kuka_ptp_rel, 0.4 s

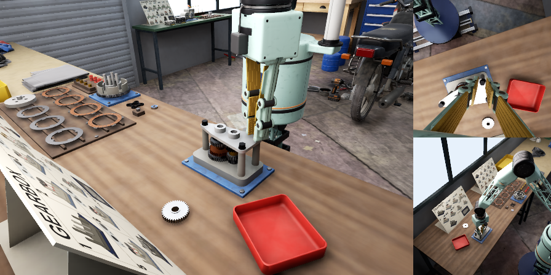R joints -29 36 117 0 27 -125, 614 329 948, 0 0 -100, 43 90 0, 22. Torso joints 159. Base. Camera 1080 636 1245, -61 -61 -50, -69 72 -3

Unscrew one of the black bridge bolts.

PTP_REL {A1 0.00, A2 -0.06, A3 0.11, A4 0.00, A5 -0.33, A6 35.78}
